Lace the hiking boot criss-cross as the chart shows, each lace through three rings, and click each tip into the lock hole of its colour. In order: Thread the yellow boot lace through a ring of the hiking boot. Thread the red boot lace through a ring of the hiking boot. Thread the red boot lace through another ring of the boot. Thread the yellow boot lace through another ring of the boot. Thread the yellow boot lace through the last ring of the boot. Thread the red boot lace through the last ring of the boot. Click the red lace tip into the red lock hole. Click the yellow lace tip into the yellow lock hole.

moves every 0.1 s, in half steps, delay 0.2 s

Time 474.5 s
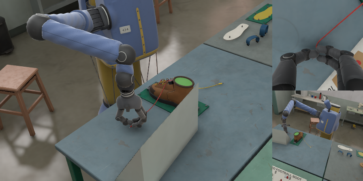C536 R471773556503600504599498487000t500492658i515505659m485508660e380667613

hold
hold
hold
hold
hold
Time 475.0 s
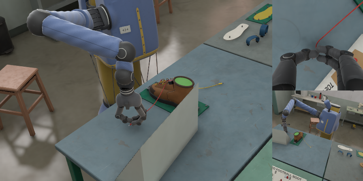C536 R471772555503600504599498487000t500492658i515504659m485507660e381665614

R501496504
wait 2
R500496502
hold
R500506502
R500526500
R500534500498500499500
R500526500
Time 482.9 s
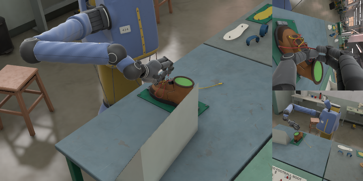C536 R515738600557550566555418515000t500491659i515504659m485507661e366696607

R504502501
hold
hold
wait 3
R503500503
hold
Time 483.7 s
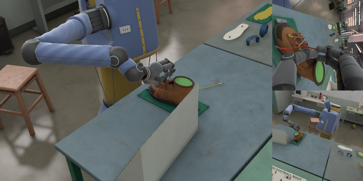C536 R516740600557549566555418514000t500491659i515504659m485507661e367698606

R505500503
R505500503
R505500503
R503500503
R503500503
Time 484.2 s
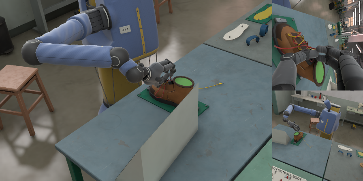C536 R517741600557549566555418514000t500491659i515504659m485507661e368698606

R505500503
R505500503498500500500
R505502503
hold
R500496502
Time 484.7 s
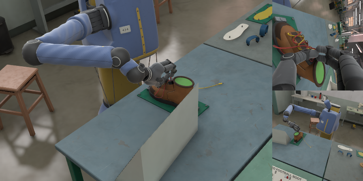C536 R518741600557550566555418515000t500492659i515504659m485507661e368698606

hold
hold
R501498504
hold
hold
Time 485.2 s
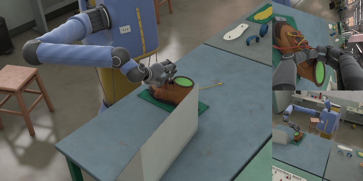C536 R518741600557550566555418515000t500492659i515504659m485507661e368698606

R498498500505498497500
R495498497511496493500
R494498493516492490500
R496498493520490489500
R497500495524488488500
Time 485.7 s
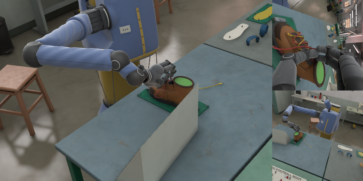C536 R517741599556542571551414511000t500492659i515504659m485507661e368702605

R497498495524488488500
R499498496517492492500
R500498500
hold
hold
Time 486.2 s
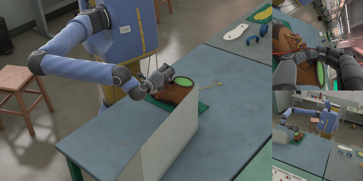C536 R516741598553526581543410501000t500492659i515505659m485507661e372710602

hold
hold
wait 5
R500498500
R499498496
R497500497
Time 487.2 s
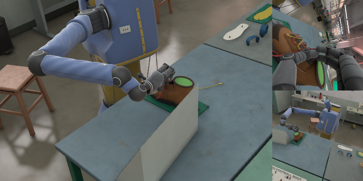C536 R516741598553526581543410501000t500492659i515505659m485507661e372711602

R497500497
hold
hold
hold
hold
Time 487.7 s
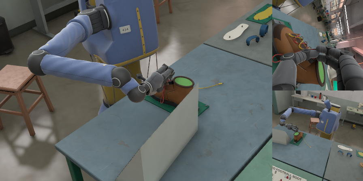C536 R515741597553526581543410501000t500492659i515505659m485507661e372710602

hold
hold
hold
hold
hold
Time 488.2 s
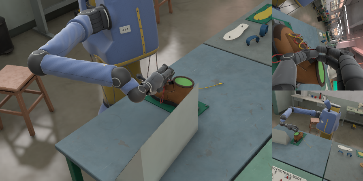C536 R515741597553526581543410501000t500492659i515505659m485507661e372710602

R500498500498502500500
R500498498497502503500
R500500498495502503500
R500500498493504504500
Rt500504497i500497499m500495497
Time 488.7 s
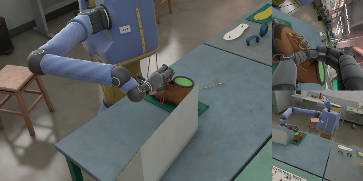C536 R515741596553527580544410501000t500492659i515505659m485507661e372709603

hold
hold
Rt500505496i500496498m500493496
hold
Rt500506496i500495498
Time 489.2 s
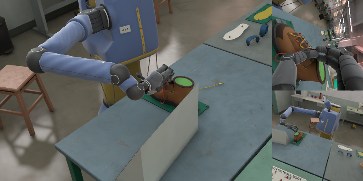C536 R515741596554530578545411503000t500492659i515504660m485508661e371707603

hold
Rt500507495i500496497m500492495
hold
Rt500508495i500496498m500490495
hold
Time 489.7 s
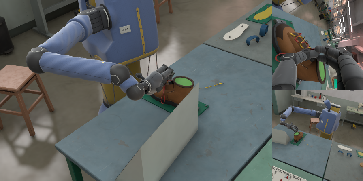C536 R515741596554530578545411503000t500492659i515501658m485508661e371707603

Rt500509494i500495498
Rt500510493i500495497m500489494
hold
Ri500494496m500488493
Rt500511492
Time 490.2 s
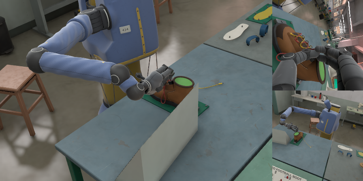C536 R515741596554530578545411503000t500493659i515501659m485508661e371707603

hold
R502500501496502501500
R502500501491504504500t500512491i500493495m500486492
R503500503485508508500
R503500503480510511500
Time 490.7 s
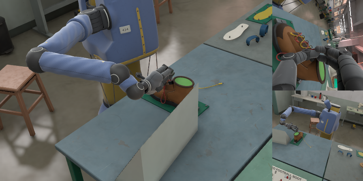C536 R515741596555533577546412505000t500493659i515501658m485508661e370706604

R502500501483508508500t500513490i500492495
Rt500514490m500485491
Ri500491495m500484491
R501502498t500514489
Rt500515489i500490494m500483490
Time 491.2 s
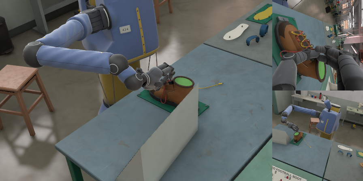C536 R515741596557543570551415511000t500493659i515501658m485508661e369701605

Rt500515488
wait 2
R504502501493504504500t500517487i500489493m500482489
R505504503487508507500
hold
R504504499497502503500
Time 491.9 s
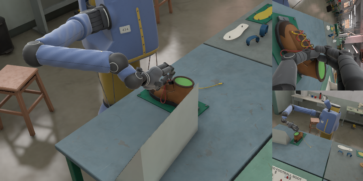C536 R515741597557546568552416513000t500494659i515501658m485509661e368700605

hold
hold
hold
R501506498498502500500
R503508497
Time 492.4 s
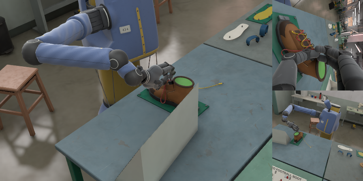C536 R516742597557549566554417515000t500494659i515501658m485509661e368698606

hold
R503508497
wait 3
R503510497
R505512497
R505512497
hold
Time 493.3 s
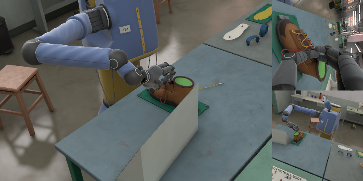C536 R516742597558549565554417515000t500494659i515501658m485509661e368698606

R503512497
hold
hold
R503512497509498502500
R503512497517494502500
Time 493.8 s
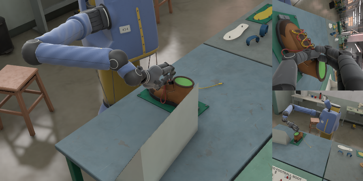C536 R516742597558549565553417515000t500495659i515501658m485510661e368698606

R505512497513496501500t500515488
hold
hold
hold
hold
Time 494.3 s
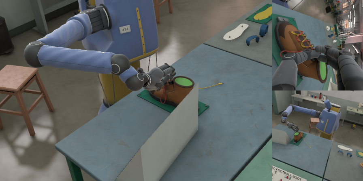C536 R516742597556544570553416510000t500495658i515501658m485509661e370700605

R504508501
R505510503
Rm500481490
hold
hold
hold
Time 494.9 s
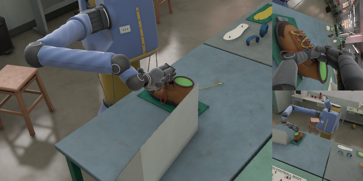C536 R516743597556544570553416510000t500495658i515501658m485509661e370701604

hold
R501498504t500512490i500491494m500484491
R499498504t500509493i500494497m500486494
R499496504t500507495i500495498m500489495
R499494504t500506495i500497498m500490495
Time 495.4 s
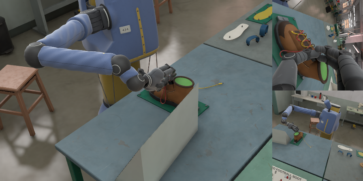C536 R516743597556544570554416510000t500494659i515501658m485508661e370701605

R499494504t500505496i500497499m500491496
R499494504i500498499m500492496
R499494504t500505496m500493496
Re500492502
Rt500504497i500499500m500494497
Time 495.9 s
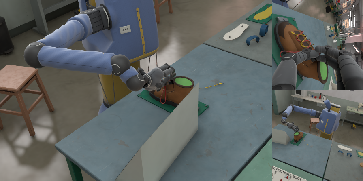C536 R516743597556544570554416510000t500493659i515501659m485507662e370701605

hold
R500496502
hold
Ri500499499
hold
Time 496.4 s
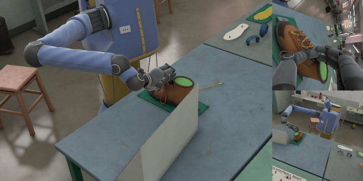C536 R516743597556544570554416510000t500492660i515501659m485507662e370700605

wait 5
Rt500503497i500501500m500496497
Rt500498498i500506500m500501497
Rt500494499i500511501m500505498
Rt500493500i500511502m500507499
R500498502t500494500i500508501m500506500
hold
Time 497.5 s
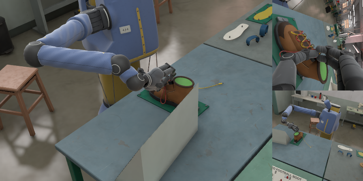C536 R516743597556544570554416510000t500489658i515508659m485510660e370700605

Rt500499500m500501500
hold
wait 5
R494490499
R487482497500500502500
R484480496
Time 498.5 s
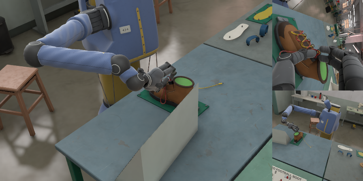C536 R516742597556544570554416510007t500484659i515514660m485514660e369699605

R486478493
R478466487
R473452484
R488430493491494498500
R509410504481488497500
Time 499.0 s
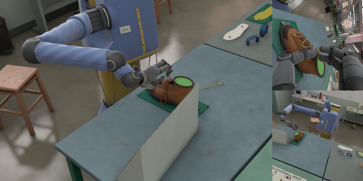C536 R511736593556544570554416509007t500484659i515514660m485514660e368696606

R538394520470482495500
R555390532464480495500
R564390536462478495500e580362540
R565390538462478495500e582362550
R572398542459476494500e586370557
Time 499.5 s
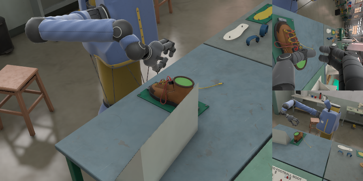C536 R519708597548559565545420539007t500484659i515514660m485514660e382665614

R579416544457474494500e593380561
R583456543458468496500e606392564
R580494542461462499500
R583518543459458502500e624426562
R591532550455456501500e633446556
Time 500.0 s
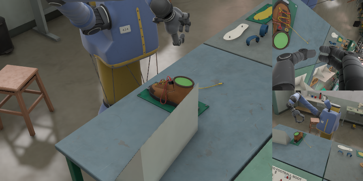C536 R540693607534579551524440576007t500484659i515514660m485514660e408633632

R598546554453452501500e634462551
R595560553455450503500
R586576549460454504500
R572594540470464505500
R557606531479472505500
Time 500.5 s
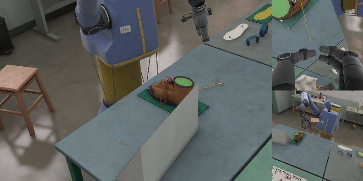C536 R564708620515595527485475596007t500484659i515514660m485514660e442621648

R549616525483476506500
R545616524485476508500
R544616526485476508500
R544616528485476506500
R545614526485476506500e586538516
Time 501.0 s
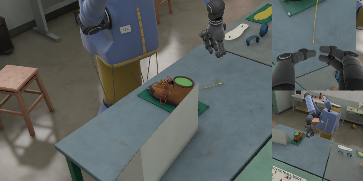C536 R577738626503599514462488592007t500484659i515514660m485514660e465628652

R545616526485476506500e589552509
R545614526485476506500e584572490
R536602522487478505500e572572484
R520556516e543542491
R506514507496498501500e516516496
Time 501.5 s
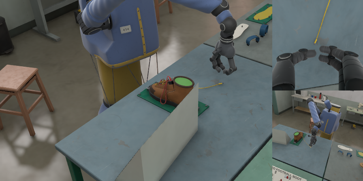C536 R588769632495600501442496581007t500484659i515514660m485514660e487642654

R499496502498500499500
hold
hold
hold
R476512485500490500500
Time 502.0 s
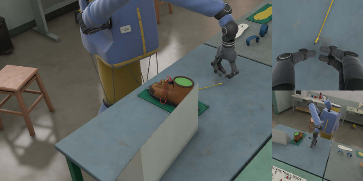C536 R589771633495600499441497581007t500484659i515514660m485514660e489643653

R453526468500480500500e469520456
R455526468500480500500e468524452
R468522477500486500500e483516471
R485518491
R494520501
